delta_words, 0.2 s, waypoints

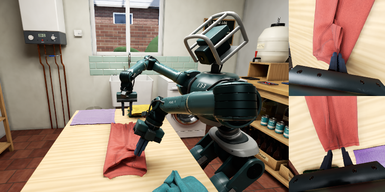R -95 346 917, 0 100 0, -99 0 -16, 29. L -21 390 601, -43 90 -10, 89 44 13, 3. Base. Camera 1230, 0 26 97, 100 -1 0

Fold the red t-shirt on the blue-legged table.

R right 0 L left 10 up 2 away 5 close 3 B500500500
